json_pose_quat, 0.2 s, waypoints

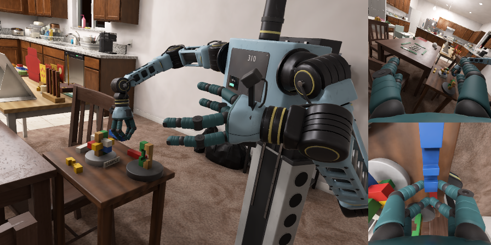R 404 -383 821, -8 21 -97, -89 -45 -3, 17, tips 18 -14 131, 19 19 131, -19 5 127, -19 -5 127. L 406 267 1125, 65 -76 -7, -69 -63 36, 112, tips 19 66 131, 19 -66 131, -19 -66 131, -19 66 131. Base. Camera 602 697 1251, -38 -88 -30, -92 36 11
{"right": {"position": [0.404, -0.383, 0.821], "rotation": [0.071, -0.848, 0.518, 0.088], "gripper": 0.017, "thumb": [0.018, -0.014, 0.131], "index": [0.019, 0.019, 0.131], "middle": [-0.019, 0.005, 0.127], "ring": [-0.019, -0.005, 0.127]}, "left": {"position": [0.406, 0.267, 1.125], "rotation": [0.393, 0.709, -0.180, 0.557], "gripper": 0.112, "thumb": [0.019, 0.066, 0.131], "index": [0.019, -0.066, 0.131], "middle": [-0.019, -0.066, 0.131], "ring": [-0.019, 0.066, 0.131]}, "base": [0.000, 0.000, 0.000]}

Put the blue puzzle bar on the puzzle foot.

{"right": {"position": [0.358, -0.351, 0.837], "rotation": [0.041, -0.944, 0.320, 0.075], "gripper": 0.002, "thumb": [0.018, 0.007, 0.121], "index": [0.019, -0.015, 0.113], "middle": [-0.019, -0.014, 0.115], "ring": [-0.019, 0.014, 0.115]}}
